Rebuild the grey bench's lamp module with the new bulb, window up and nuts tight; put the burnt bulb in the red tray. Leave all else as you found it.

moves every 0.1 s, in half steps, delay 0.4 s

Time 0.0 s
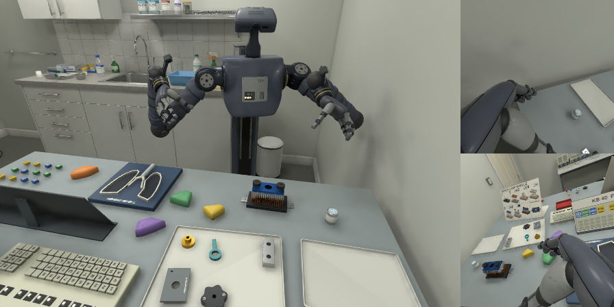C528 R457573468578556471463504407096t515488623i521606624m504606625r487607622l472604602e414617540 L588584451463566435409487538096t515512623i521394624m504394625r487393622l472396602e639599520

hold
R500496500 L500496500
R500490500e500490500 L500490500e500490500
R500480500e502480501 L500480500e499478502
R500468500e501468503 L500468500e501468503
R499460502e500460500 L499460502e500460500
R499452502e495452496 L499452502e499456496
R500450500e494450494 L500450500e498456495
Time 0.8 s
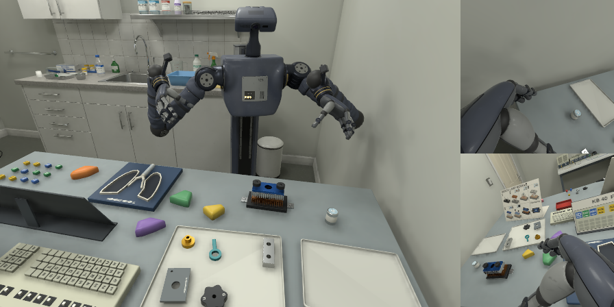C528 R457571468578556472463504407096t515488623i521606624m504606625r487607622l472604602e414616539 L588582451463566435409487538096t515512623i521394624m504394625r487393622l472396602e639598519

R500452500e495452496 L500452500e498456495
R500456500e499456497 L500456500e499458497
R500460500e502462501 L500460500e501460503
R502460501e502462501 L500460500e501460503
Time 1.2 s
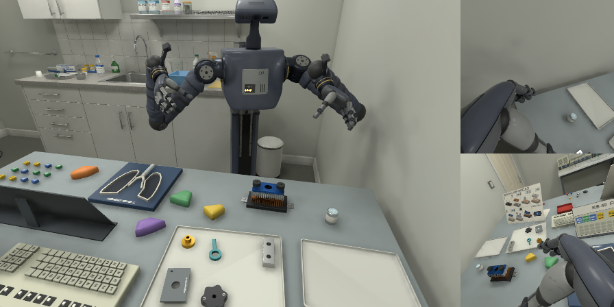C528 R457562468578556471463504407096t515488623i521606624m504606625r487607622l472604602e413608539 L588573451463566435409487538096t515512623i521394624m504394625r487393622l472396602e639590519

R502458501e500460500 L500458500e500458500
R500460500e502460501 L500460500e502460501
R500460500e502460501 L500460500e501460503
R500458500e500458500 L502458501e500458500
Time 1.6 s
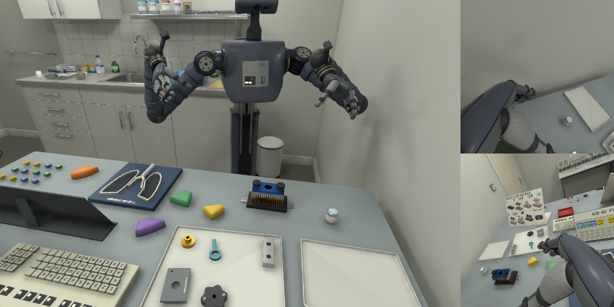C528 R457552468578556471463504407096t515488623i521606624m504606625r487607622l472604602e413598538 L588563451463566435409487538096t515512623i521394624m504394625r487393622l472396602e638581518

R500460500e499460502 L500458500e500460500
R500460500e500460500 L500460500e500460500
R500458500e500460500 L500460500e500460500
R500458500e500460500 L500460500e502458501
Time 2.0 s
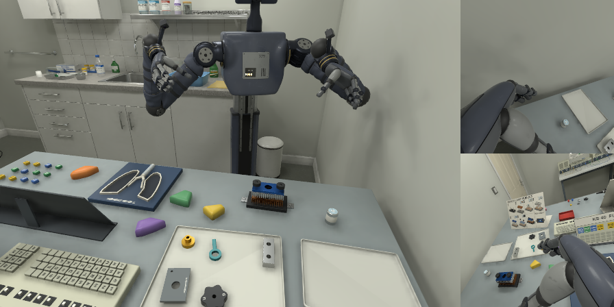C528 R457544468578556472463504407096t515488623i521606624m504606625r487607622l472604602e413589538 L588555451463567435409487538096t515512623i521394624m504394625r487393622l472396602e638572518

R500458500e500458500 L500458500e500458500
R500458500e500460500 L500458500e500458500
R500460500e501462503 L500460500e499460502
R500460500e501460503 L500458500e500460500
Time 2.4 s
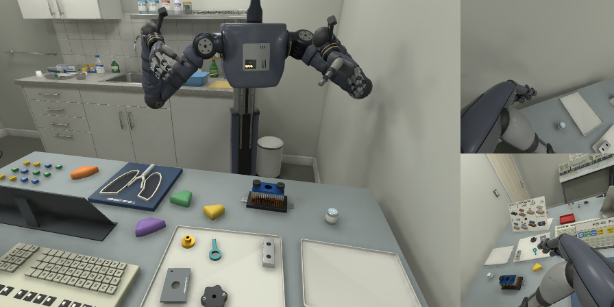C528 R457534468578556471463504407096t515488623i521606624m504606625r487607622l472604602e413580538 L588545451463566435409487538096t515512623i521394624m504394625r487393622l472396602e638563518

R501460503e501460503 L499460502e501460503
R501466503e505466504 L499466502e502462505
R500476500e508476507 L502476501e504470508
R500488500e505486504 L502488501e502484505
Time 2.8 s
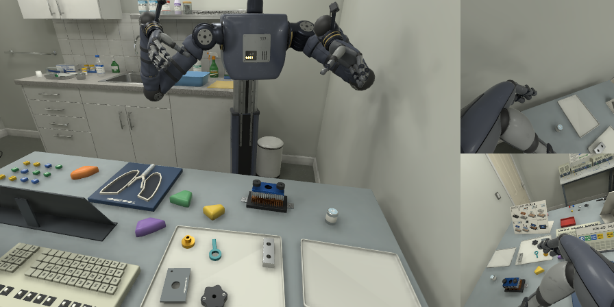C528 R457525468578555471463504407096t515488623i521606624m504606625r487607622l472604602e413571538 L588536451463567435409487538096t515512623i521394624m504394625r487393622l472396602e638554518

R500496500 L500496500
hold
hold
hold
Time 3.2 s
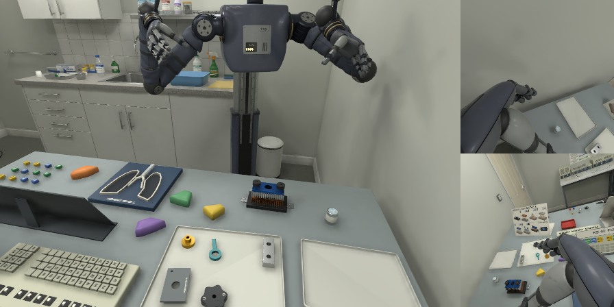C528 R457519468578556471463504407096t515488623i521606624m504606625r487607622l472604602e414564539 L588530451463566435409487538096t515512623i521394624m504394625r487393622l472396602e639546519

hold
hold
Ri501500500r500492501l500499501
Ri502500500m501500500r500462496l502480507 L500500500
